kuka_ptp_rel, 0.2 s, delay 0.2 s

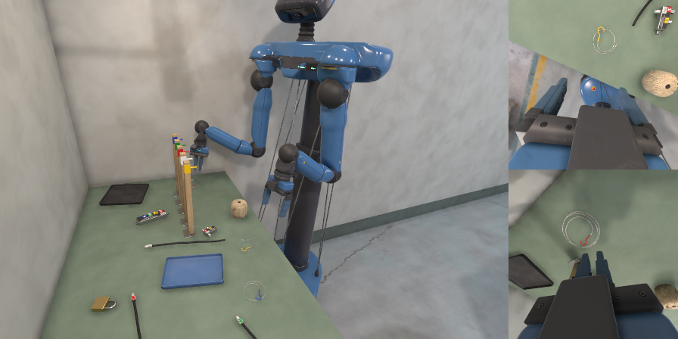R joints 30 -5 124 7 -111 99, 378 -357 108, 17 4 -99, -80 59 -11, 14. L joints 0 -19 143 0 -112 0, 329 216 149, 22 0 -98, 0 -100 0, 94. Torso joints 730. Base. Camera 927 836 700, -56 -71 -42, -80 60 5

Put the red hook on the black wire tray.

R: PTP_REL {A1 -0.59, A2 1.04, A3 -2.76, A4 -1.35, A5 0.32, A6 13.34}
